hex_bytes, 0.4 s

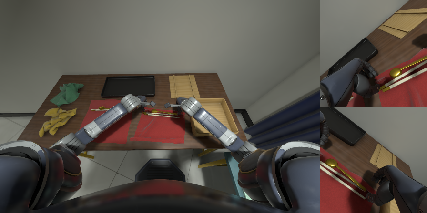R 120 605 361, -3 100 -2, 4 2 100, 38, tips 15 21 125, 21 73 125, 4 74 125, -13 74 122, -27 76 110. L -109 624 391, 5 100 -2, -7 -2 -100, 27, tips 15 -27 124, 21 -69 125, 4 -70 125, -12 -70 121, -28 -71 109. Base. Head 0 57. Camera 673, 0 84 54, 100 0 0

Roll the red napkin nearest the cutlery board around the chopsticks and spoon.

80186C8077AC80381D96C80080080080080080080080080080080080080080080080677A83283C803830B44802815803800800800800800800800800800800800800800800800800800
